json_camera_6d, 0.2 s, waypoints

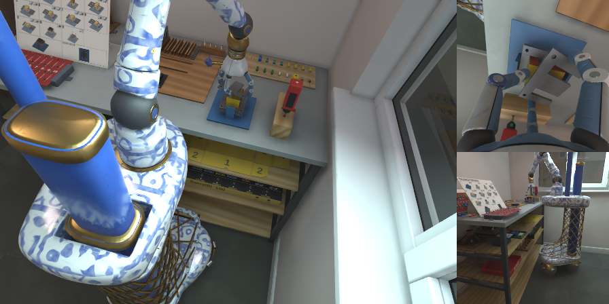R 10 -227 1021, -11 62 77, 46 -66 59, 88, tips 0 -14 147, 63 34 148, -62 33 148. Base. Camera 1628, 10 -62 -78
{"arm": {"position": [0.010, -0.227, 1.021], "rotation": [-0.879, -0.423, 0.220, 0.465, -0.656, 0.594], "gripper": 0.088, "thumb": [0.000, -0.014, 0.147], "index": [0.063, 0.034, 0.148], "middle": [-0.062, 0.033, 0.148]}, "base": [0.000, 0.000, 0.000]}

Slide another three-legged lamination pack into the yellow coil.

{"arm": {"position": [0.026, -0.222, 1.019], "rotation": [-0.982, -0.190, 0.024, 0.163, -0.762, 0.627], "gripper": 0.073, "thumb": [0.000, -0.014, 0.147], "index": [0.051, 0.032, 0.150], "middle": [-0.051, 0.031, 0.150]}, "base": [0.000, 0.000, 0.000]}
